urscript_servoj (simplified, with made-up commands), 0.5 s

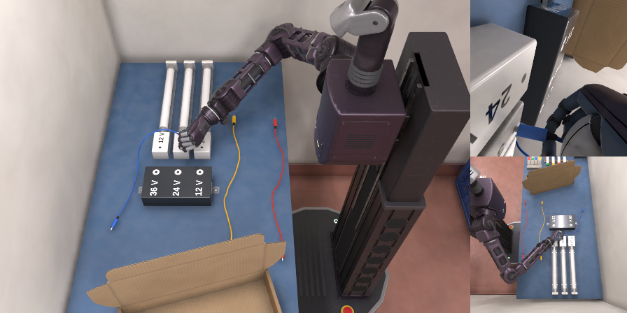R joints 31 58 -64 110 -1 -10 -16, 507 -130 73, 91 3 -42, -2 100 3, 0, tips 12 32 89, 17 44 90, 5 37 54, -8 34 48, -18 34 44. Torso joints 655. Base. Camera 302 737 1211, 2 -58 -81, -100 -1 -1
servoj([0.5464, 1.0042, -1.1089, 1.9244, -0.0109, -0.1688, -0.2801])
rq_move(255)
set_thumb([0.012, 0.032, 0.089])
set_index([0.017, 0.044, 0.090])
set_middle([0.005, 0.037, 0.054])
set_ring([-0.008, 0.034, 0.048])
set_little([-0.018, 0.034, 0.044])
set_torso([0.655])
set_base([0.000, 0.000, 0.0000])

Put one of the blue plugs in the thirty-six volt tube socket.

servoj([0.5204, 0.9898, -1.1003, 1.8831, -0.0274, -0.1464, -0.2835])
rq_move(254)
set_thumb([0.015, 0.041, 0.085])
set_index([0.018, 0.034, 0.085])
set_middle([0.005, 0.037, 0.052])
set_ring([-0.008, 0.036, 0.047])
set_little([-0.018, 0.035, 0.042])
set_torso([0.654])
set_base([0.000, 0.000, -0.0003])
